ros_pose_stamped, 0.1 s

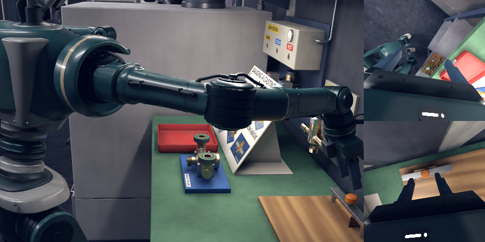R 433 -677 125, 24 -25 -94, -71 -70 0, 53. L 370 170 174, -2 1 -100, 89 -46 -2, 110. Base. Camera -455 -892 545, 72 61 -33, 65 -76 3
right_pose: {position: {x: 0.4326, y: -0.6772, z: 0.1252}, orientation: {x: 0.907, y: -0.381, z: 0.164, w: 0.069}}
right_gripper: {position: 0.0525}
left_pose: {position: {x: 0.3703, y: 0.1704, z: 0.1744}, orientation: {x: -0.855, y: -0.518, z: 0.005, w: 0.009}}
left_gripper: {position: 0.1100}
base: {forward: 0.0000, left: 0.0000, turn_left: 0.000}

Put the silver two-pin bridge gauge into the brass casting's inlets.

right_pose: {position: {x: 0.4318, y: -0.6770, z: 0.1207}, orientation: {x: 0.907, y: -0.382, z: 0.164, w: 0.069}}
left_pose: {position: {x: 0.3704, y: 0.1704, z: 0.1743}, orientation: {x: -0.855, y: -0.518, z: 0.005, w: 0.009}}
